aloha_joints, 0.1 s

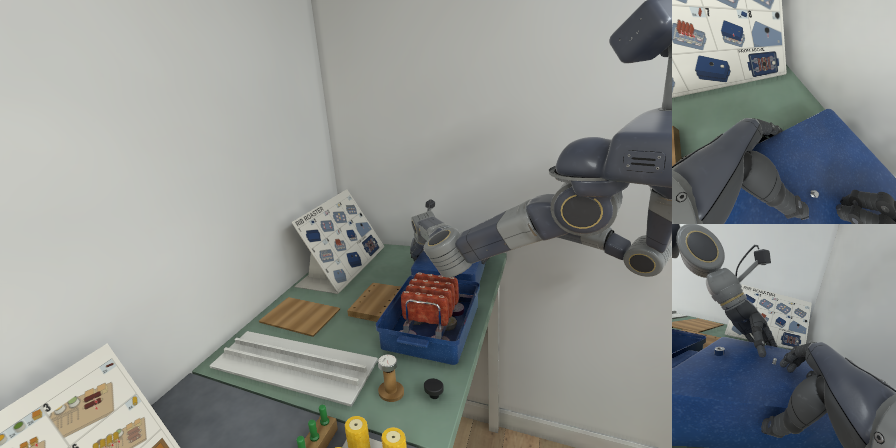R joints 24 19 -33 79 61 -39 -29, 593 -50 85, 27 58 -77, 85 23 48, 77, tips 15 -4 124, 24 88 125, 6 88 125, -10 40 66, -22 39 60. L joints 21 64 -77 50 72 -41 58, 684 39 86, -4 -70 -71, -92 -25 30, 96, tips 15 12 123, 21 -109 123, 4 -109 125, -13 -107 121, -28 -104 103. Torso joints 687. Base. Camera -304 950 694, 83 -45 -33, -51 -85 -13
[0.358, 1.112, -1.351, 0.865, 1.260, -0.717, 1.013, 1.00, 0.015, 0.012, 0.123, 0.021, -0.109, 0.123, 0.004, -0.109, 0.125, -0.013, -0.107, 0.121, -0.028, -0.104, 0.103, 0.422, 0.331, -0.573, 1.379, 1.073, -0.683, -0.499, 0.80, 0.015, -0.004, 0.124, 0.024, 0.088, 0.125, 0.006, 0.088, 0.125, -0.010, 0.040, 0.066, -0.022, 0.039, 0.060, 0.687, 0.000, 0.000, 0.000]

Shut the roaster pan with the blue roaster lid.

[0.351, 1.106, -1.359, 0.887, 1.254, -0.720, 1.046, 0.95, 0.015, 0.012, 0.123, 0.021, -0.097, 0.127, 0.005, -0.098, 0.127, -0.012, -0.103, 0.122, -0.028, -0.101, 0.104, 0.407, 0.330, -0.575, 1.360, 1.111, -0.631, -0.538, 0.63, 0.015, 0.026, 0.122, 0.024, 0.088, 0.125, 0.007, 0.089, 0.125, -0.010, 0.040, 0.066, -0.021, 0.039, 0.060, 0.687, 0.000, 0.000, 0.000]
